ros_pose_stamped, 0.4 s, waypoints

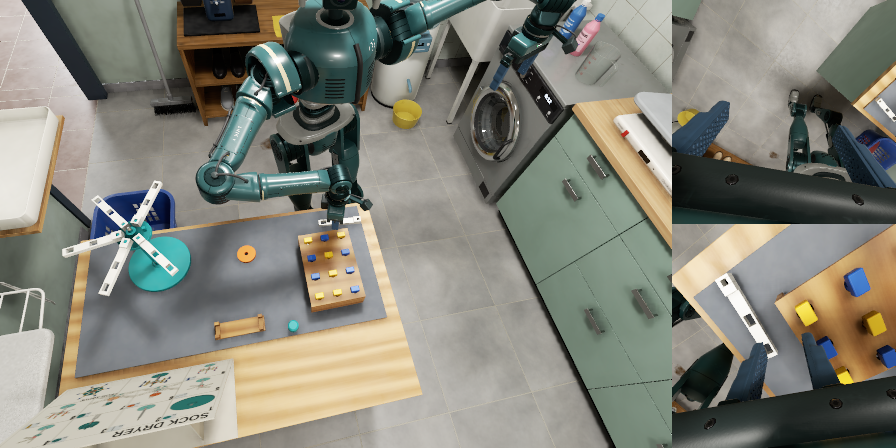R 362 -207 116, 2 3 -100, 73 -69 0, 38. L 414 301 463, 0 0 -100, 0 -100 0, 110. Base. Camera 760 -591 1070, -35 34 -87, 59 80 7
right_pose: {position: {x: 0.3623, y: -0.2072, z: 0.1162}, orientation: {x: -0.918, y: -0.396, z: -0.017, w: 0.008}}
right_gripper: {position: 0.0380}
left_pose: {position: {x: 0.4144, y: 0.3013, z: 0.4629}, orientation: {x: -1.000, y: 0.000, z: 0.000, w: 0.001}}
left_gripper: {position: 0.1100}
base: {forward: 0.0000, left: 0.0000, turn_left: 0.000}

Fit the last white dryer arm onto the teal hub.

right_pose: {position: {x: 0.3566, y: -0.1168, z: 0.0620}, orientation: {x: -0.863, y: -0.505, z: 0.001, w: -0.004}}
left_pose: {position: {x: 0.4144, y: 0.3015, z: 0.4626}, orientation: {x: -1.000, y: 0.000, z: 0.000, w: 0.000}}
base: {forward: -0.0001, left: -0.0002, turn_left: 0.000}
